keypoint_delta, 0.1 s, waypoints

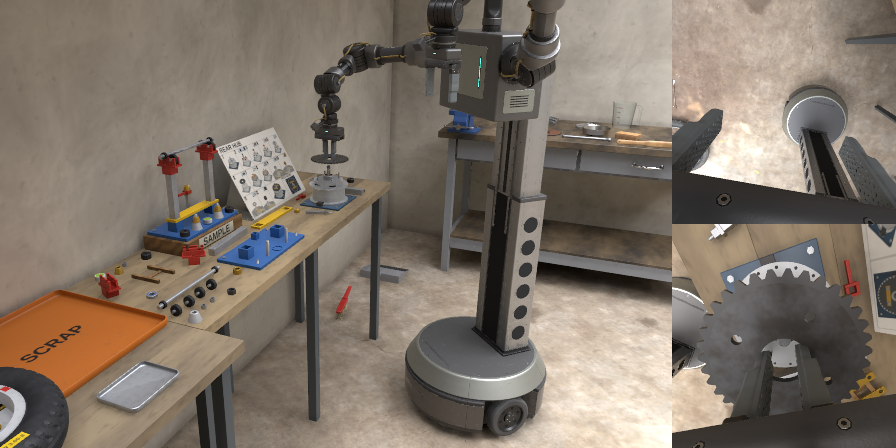R -27 598 2363, -1 100 -1, -87 0 49, 22. L 279 245 1636, 0 100 0, -35 0 94, 110. Base. Camera 785, 0 35 94, 100 0 0

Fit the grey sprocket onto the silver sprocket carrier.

R497503491509500495492500505 L500500501 B500500500
